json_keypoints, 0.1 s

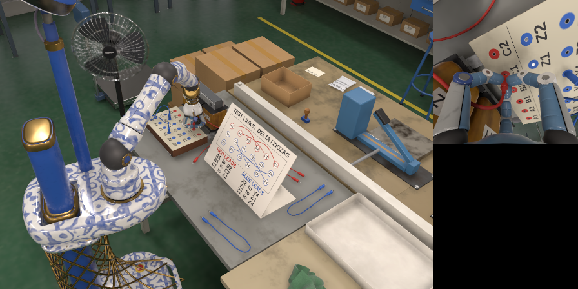R 443 403 71, 1 0 -100, -80 61 -1, 7, tips 0 -13 132, 9 5 131, -9 7 132. Base. Camera 47 -1172 1359, 23 72 -65, 95 -30 1
{"arm": {"points": [440.9, 402.9, 190.8, 453.3, 395.0, 71.0, 431.8, 411.4, 70.7], "thumb": [0.0, -12.8, 132.0], "index": [8.5, 5.4, 130.7], "middle": [-9.3, 6.9, 132.1]}, "base": [0.0, 0.0, 0.000]}

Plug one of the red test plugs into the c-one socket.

{"arm": {"points": [439.2, 404.5, 186.5, 448.7, 398.5, 66.6, 432.8, 410.6, 66.4], "thumb": [0.0, 3.8, 119.5], "index": [-9.0, -5.1, 113.7], "middle": [11.2, -6.6, 112.0]}}
